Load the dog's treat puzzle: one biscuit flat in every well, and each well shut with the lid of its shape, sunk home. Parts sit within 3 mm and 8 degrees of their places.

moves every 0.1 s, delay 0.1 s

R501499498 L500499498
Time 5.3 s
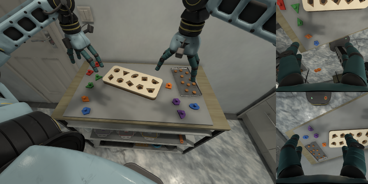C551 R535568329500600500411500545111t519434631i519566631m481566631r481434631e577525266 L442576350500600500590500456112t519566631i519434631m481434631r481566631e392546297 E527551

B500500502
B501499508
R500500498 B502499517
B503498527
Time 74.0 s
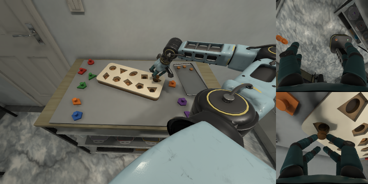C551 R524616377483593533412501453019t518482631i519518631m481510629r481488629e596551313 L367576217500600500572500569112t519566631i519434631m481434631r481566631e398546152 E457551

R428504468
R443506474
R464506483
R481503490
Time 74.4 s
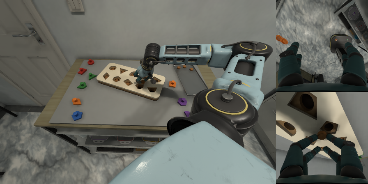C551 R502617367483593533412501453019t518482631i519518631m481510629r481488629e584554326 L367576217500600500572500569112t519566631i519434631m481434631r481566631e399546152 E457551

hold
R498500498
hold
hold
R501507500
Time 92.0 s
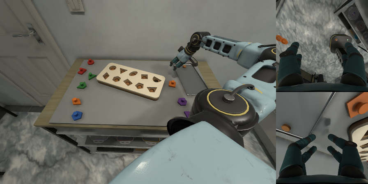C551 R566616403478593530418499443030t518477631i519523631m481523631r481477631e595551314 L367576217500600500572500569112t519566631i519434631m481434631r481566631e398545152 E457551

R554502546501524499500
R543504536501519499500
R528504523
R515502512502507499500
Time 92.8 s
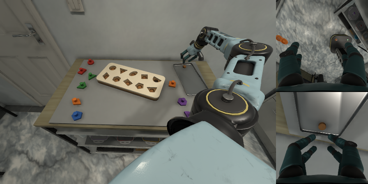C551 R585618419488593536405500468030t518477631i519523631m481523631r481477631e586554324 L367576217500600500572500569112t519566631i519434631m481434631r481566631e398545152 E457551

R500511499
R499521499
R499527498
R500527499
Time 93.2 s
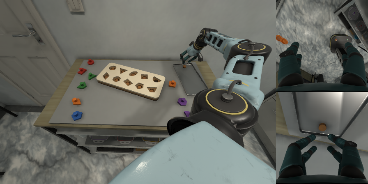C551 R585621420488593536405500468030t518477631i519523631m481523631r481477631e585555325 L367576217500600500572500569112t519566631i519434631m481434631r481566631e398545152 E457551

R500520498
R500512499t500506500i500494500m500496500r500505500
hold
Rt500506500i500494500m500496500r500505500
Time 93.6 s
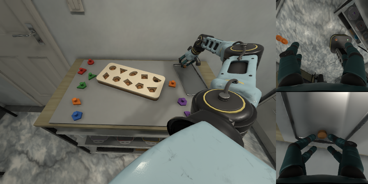C551 R584627419488593536405500468028t518478631i519522631m481522631r481478631e583556326 L367576217500600500572500569112t519566631i519434631m481434631r481566631e398545152 E457551

Rt500504500i500496500m500496500r500505500
Rt500503499i500497499m500499500r500502500
Rt500506498i500492497m500495498r500506498
R500499499
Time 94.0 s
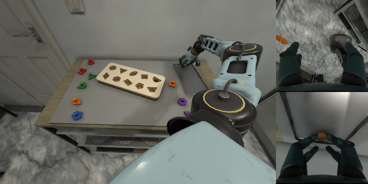C551 R584628420488593536405500468020t518482632i519519632m481518631r481484631e583556326 L367576217500600500572500569112t519566631i519434631m481434631r481566631e399545152 E457551

R499489498t500506498i500491497m500495498r500505498
R495477495500499500500
R481465485500495500500
R464461474500491500500t500504499i500493498m500500501r500499500
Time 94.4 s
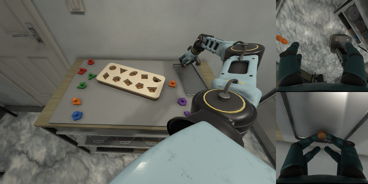C551 R584626419488593536405500468019t518483631i519518631m481513629r481488629e584555325 L367576217500600500572500569112t519566631i519434631m481434631r481566631e398545152 E457551

R448469463500486500500r500499500
R436480455500483500500t500505498i500492497r500500501e525492471
R429490450500482500500i500491498m500499500r500501500e520495475
R425496447499481500500e515497480
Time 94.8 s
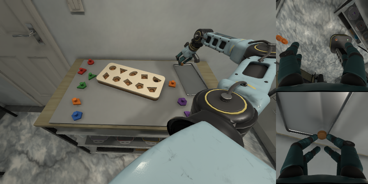C551 R571616411485593535409501458019t518483631i519518631m481513630r481488629e592551317 L367576217500600500572500569112t519566631i519434631m481434631r481566631e398545152 E457551

R424498446499481501500e511498484
R424499446499480501500i500491497
R425501446499480501500
R428502448499481501500
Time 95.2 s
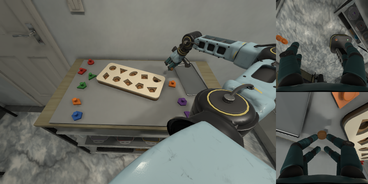C551 R549615395479593531419501442019t518483631i519518632m481513630r481489629e597550312 L367576217500600500572500569112t519566631i519434631m481434631r481566631e398545152 E457551

R438505454499483501500
R451506464499487501500
R468506476499491501500
hold
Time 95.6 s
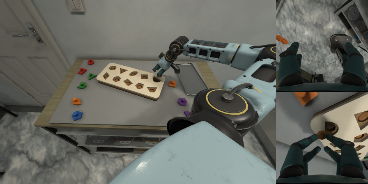C551 R528617380474593527431501427019t518483631i519518632m481513630r481489629e596550313 L367576217500600500572500569112t519566631i519434631m481434631r481566631e399545152 E457551

Rt500504499i500493498m500501500r500499500
hold
R499500498
hold
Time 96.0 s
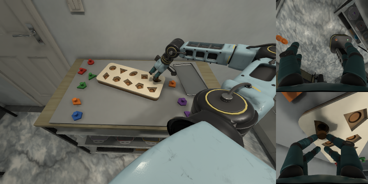C551 R525617378472593525434500425019t518483631i519518632m481513630r481488629e595550313 L367576217500600500572500569112t519566631i519434631m481434631r481566631e399545152 E457551

R500501499
R501506499
R501511500
R501512500
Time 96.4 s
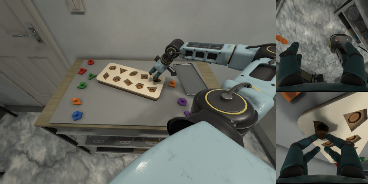C551 R525618378472593525434500425019t518482631i519518632m481513630r481488629e595550313 L367576217500600500572500569112t519566631i519434631m481434631r481566631e399545152 E457551

Rt500503499i500494498
Rt500501500i500498500
R501502499t500499500i500501500m500501500r500499500
Rt500497500i500503500m500504500r500496500
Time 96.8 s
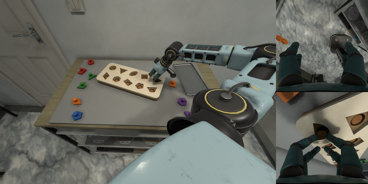C551 R525621378472593525434500425021t518482631i519519632m481514630r481488629e595550314 L367576217500600500572500569112t519566631i519434631m481434631r481566631e399545152 E457551

Rt500496500i500504500m500505500r500495500
hold
Ri500505500
Rt500498500
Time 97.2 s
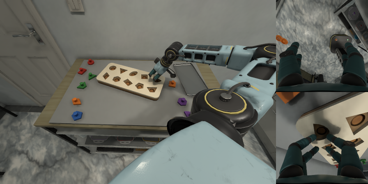C551 R525621378472593525434500425024t518478631i519519631m481518630r481483629e595550314 L367576217500600500572500569112t519566631i519434631m481434631r481566631e399545152 E457551

R500499499i500506500
R500494499
R503488499t500499500i500504501
R515484497498496498500t500500499i500501501m500502501r500498501
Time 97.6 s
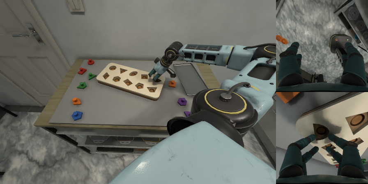C551 R525621378472593525434500425031t518477631i519524631m481518630r481483629e595550314 L367576217500600500572500569112t519566631i519434631m481434631r481566631e399545152 E457551

R531484494495491495500t500501500i500499500m500503501r500496501e509499487
R549489491493485491500i500498499m500503501r500496501e510499484
R562495489491481488500i500498499r500496501
R562499488492481488500m500502501
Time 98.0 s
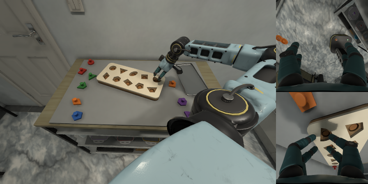C551 R537617376477596517443501418029t518478631i519524631m481521631r481479630e598550309 L367576217500600500572500569112t519566631i519434631m481434631r481566631e399546152 E457551

R553500489493484489500i500499500
R535500492
R519500495497494495500
hold
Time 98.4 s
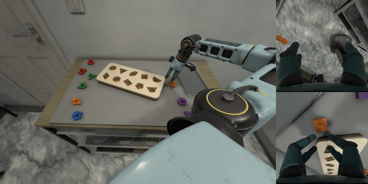C551 R549617373483598509454500411029t518478631i519523631m481522631r481478631e600549306 L366576217500600500572500569112t519566631i519434631m481434631r481566631e398546152 E457551

R503500499499499499500
hold
hold
R501509500
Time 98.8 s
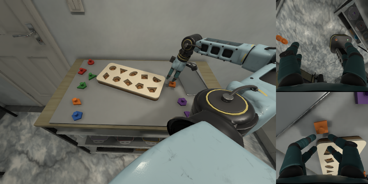C551 R550617373484598507456500410029t518478631i519523631m481523631r481478631e600548306 L367576217500600500572500569112t519566631i519434631m481434631r481566631e399546152 E457551

R502519500
R501526500
R501527500t500501500m500499500
R501520500t500504499i500494499m500493498r500505499
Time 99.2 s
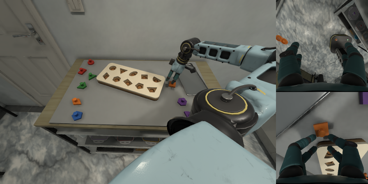C551 R550622373484599507456500410028t518478631i519523631m481523631r481478631e599549307 L367576217500600500572500569112t519566631i519434631m481434631r481566631e398545152 E457551

R501513499t500502500i500497500m500498500r500502500
Rt500503499i500495499m500495499r500505499
R500503499t500499500i500500501m500501500r500500501
Rm500501500
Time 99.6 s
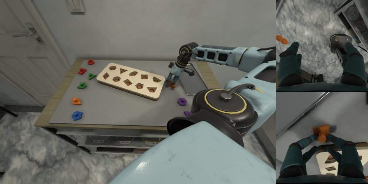C551 R551627373484598507456500410021t518481631i519519631m481518631r481481630e599549308 L367576217500600500572500569112t519566631i519434631m481434631r481566631e399546152 E457551

Rt500504501i500496501m500496501r500503501
Rt500504500i500495500m500496500r500505500
Rt500504500i500494500m500496500r500505500
Rt500505500i500495500m500495500r500505500
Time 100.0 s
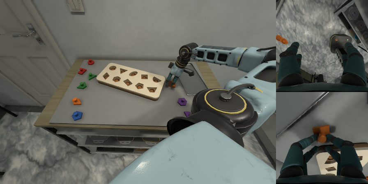C551 R551627373484598507456500410015t518484631i519515631m481516631r481485631e599549308 L367576217500600500572500569112t519566631i519434631m481434631r481566631e399546152 E457551

Rt500503499i500495498m500495498r500505498
Rt500504499i500493497m500494498r500506498
R500498499t500505498i500491497m500494498r500506498
R500489499
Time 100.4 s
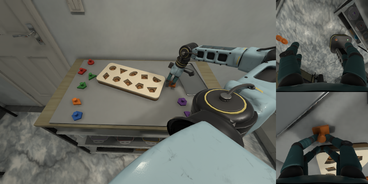C551 R551627373484598507456500410012t518485631i519514631m481511630r481490630e599549308 L367576217500600500572500569112t519566631i519434631m481434631r481566631e398546152 E457551

R497479500
R486467503500498500500e499502502
R472461506500495500500e493505512
R453467510500492500500
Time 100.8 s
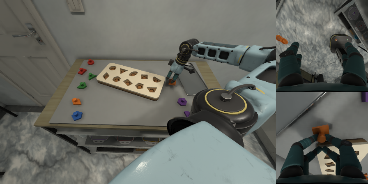C551 R547619374484598507457500410012t518485631i519513631m481508629r481492629e598549309 L367576217500600500572500569112t519566631i519434631m481434631r481566631e398545152 E457551

R438479514500490500500
R429490516500489500500
R424496517500488500500
R424499516501488500500
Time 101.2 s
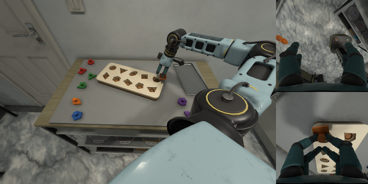C551 R528614379484599505467500406012t518485631i519513631m481508629r481492629e589552321 L367576217500600500572500569112t519566631i519434631m481434631r481566631e399545152 E457551

R427501514501488500500
R440506512501490501500
R456511508501493501500
R474510505
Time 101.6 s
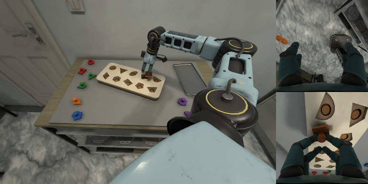C551 R508615383484599503478500402011t518485631i519513631m481508629r481492629e576555332 L367576217500600500572500569112t519566631i519434631m481434631r481566631e399545152 E457551

R487507502
R496503500501499500500
R499501499
hold
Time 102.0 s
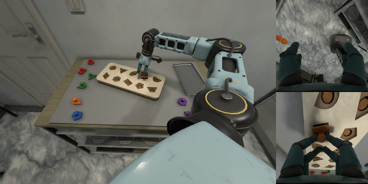C551 R505617383483599504480500402011t518485631i519513631m481508629r481492629e574556333 L367576217500600500572500569112t519566631i519434631m481434631r481566631e399546152 E457551

hold
R501500499
R502502498
R502504498
R502506498
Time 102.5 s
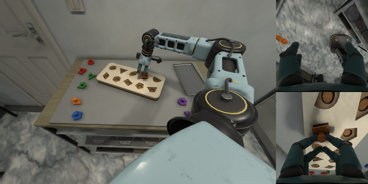C551 R505617383483599504480500402011t518485631i519513631m481508629r481492629e574556333 L367576217500600500572500569112t519566631i519434631m481434631r481566631e399545152 E457551

R501507499
R501508499
R501508499
R501508499
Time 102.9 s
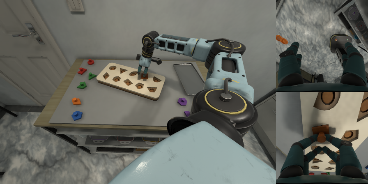C551 R505620383483599504480500402011t518485631i519513631m481508629r481492629e574557333 L367576217500600500572500569112t519566631i519434631m481434631r481566631e399545152 E457551

R500506499
R500504499
hold
hold
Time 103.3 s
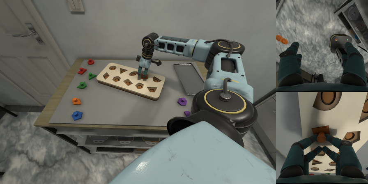C551 R505621383483599504480500402011t518485631i519513631m481508629r481492629e573557333 L367576217500600500572500569112t519566631i519434631m481434631r481566631e399546152 E457551

Ri500494498
R501500499t500502499i500498499
Rt500499500i500501500m500501500r500499500
Rt500497500i500503500m500503500r500497500
Rt500495500i500505500m500505500r500495500
Rt500493500i500509500m500510501r500490501
Rt500493500i500509500m500510501r500490501
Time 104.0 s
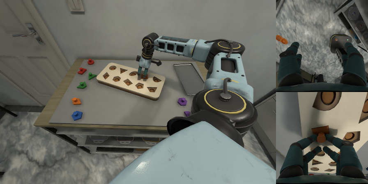C551 R505622383483599504480500402020t518480631i519517631m481512629r481488629e574557333 L367576217500600500572500569112t519566631i519434631m481434631r481566631e399545152 E457551

Ri500508500m500508501r500492501
Rt501500500i500503500m500505501r500495501
R500498499t500501500m500504501r500496501
R500495499
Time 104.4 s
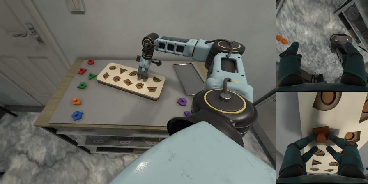C551 R505622383483599504480500402030t519477631i519523631m481520630r481480631e574557333 L367576217500600500572500569112t519566631i519434631m481434631r481566631e399545152 E457551

R500490499t500501500
R500483500
R498478498r500499500
R487477490e496495503
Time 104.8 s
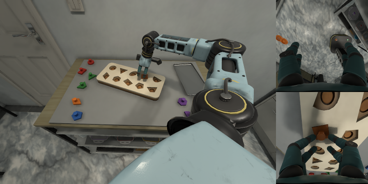C551 R505618383483599504480500402029t519478631i519523631m481522631r481478631e574556333 L367576217500600500572500569112t519566631i519434631m481434631r481566631e399545152 E457551

R473479479e491494506
R455485465
R441491455
R432496448499499500500
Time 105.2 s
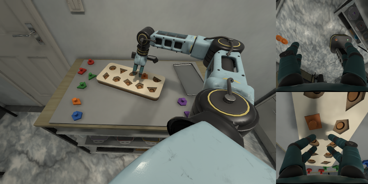C551 R497613377483599504480501402029t519478631i519523631m481522631r481478631e572555334 L367576217500600500572500569112t519566631i519434631m481434631r481566631e399546152 E457551

R428498445
R426499444
R426499443
R426499443
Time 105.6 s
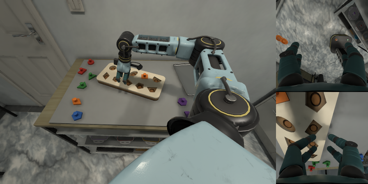C551 R472612358484599503480500402029t519478631i519523631m481522631r481478631e556557340 L367576217500600500572500569112t519566631i519434631m481434631r481566631e399546152 E457551

R427499443500499501500e434503508
R427499443e429503503
R427500444e428500498
R427500444
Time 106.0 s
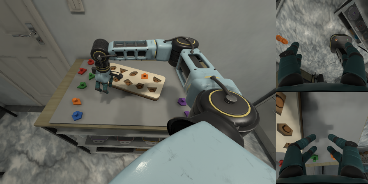C551 R453612344484599503481500402029t519478631i519523631m481522631r481478631e541558342 L367576217500600500572500569112t519566631i519434631m481434631r481566631e399546152 E457551

R427500444
R427500444
R430503446500499501500
R441509454
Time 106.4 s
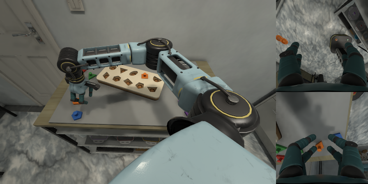C551 R428612325484599503481500402029t519478631i519523631m481522631r481478631e512558336 L367575217500600500572500569112t519566631i519434631m481434631r481566631e399545152 E457551

R455514465
R473513478
hold
hold
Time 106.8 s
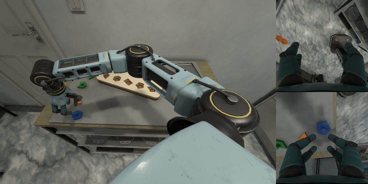C551 R417615316484599503482500402029t519478631i519523631m481522631r481478631e501559330 L367575217500600500572500569112t519566631i519434631m481434631r481566631e400545152 E457551

hold
hold
hold
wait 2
R502500501
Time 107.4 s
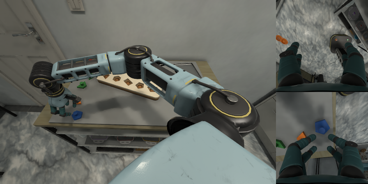C551 R416616315483599503482500402029t519478631i519523631m481522631r481478631e500560329 L367575217500600500572500569112t519566631i519434631m481434631r481566631e399545152 E457551

R503500501
hold
hold
hold
R501499500
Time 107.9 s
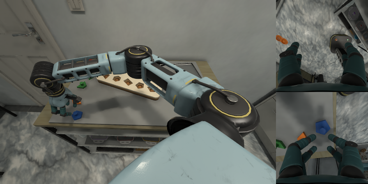C551 R416616316483599503482500402029t519478631i519523631m481522631r481478631e501560330 L367575217500600500572500569112t519566631i519434631m481434631r481566631e399545152 E457551

hold
R501501500
R501509499
R502518499
R502525499
R502526499r500501500
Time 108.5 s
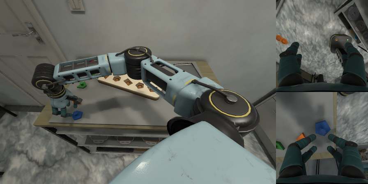C551 R416620316483599503482500402029t519478631i519523631m481522631r481478631e500562329 L367575217500600500572500569112t519566631i519434631m481434631r481566631e399545152 E457551

R501520500t500503499i500495499m500495499r500506499
R501513500t500504500i500496500m500496500r500505500
Rt500504500m500497500r500502500
Rt500503500i500495499m500495499r500505499
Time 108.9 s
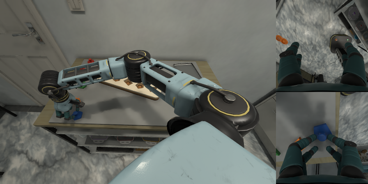C551 R416625315483599503482500402023t519480631i519520631m481519631r481482631e500564329 L367575217500600500572500569112t519566631i519434631m481434631r481566631e399545152 E457551

Rt500503500i500497500m500497500r500504500
Rt500504500i500496500m500496500r500504500
Ri500497501m500497501r500503501
Rt500504501i500497501m500497501r500503501
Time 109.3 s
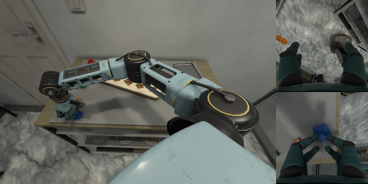C551 R416626316483599503482500402016t519484631i519516631m481515630r481485631e500564329 L367575217500600500572500569112t519566631i519434631m481434631r481566631e399545152 E457551

Rt500499500i500501500m500499500r500501500
Rt500503499i500495498m500496498r500504498
Rt500503498i500494497m500495497r500505497
R502498500t500505499i500493498m500495498r500506498
R503488500t500504499
